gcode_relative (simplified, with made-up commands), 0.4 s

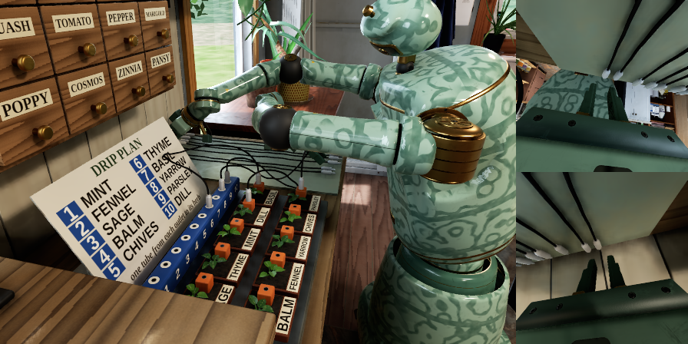R 856 -177 33, 72 -10 -68, 14 99 1, 21. L 365 -104 32, -73 10 -68, -15 -99 2, 21. Base. Camera 422 882 463, 11 -89 -44, -99 -12 -1

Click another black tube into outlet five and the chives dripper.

T1 G91 G1 X-11.3 Y3.6 Z-26.1 A-0.1 B0.0 C1.3 S20.8
T2 G91 G1 X15.6 Y0.2 Z-26.4 A0.0 B0.1 C-0.5 S21.3
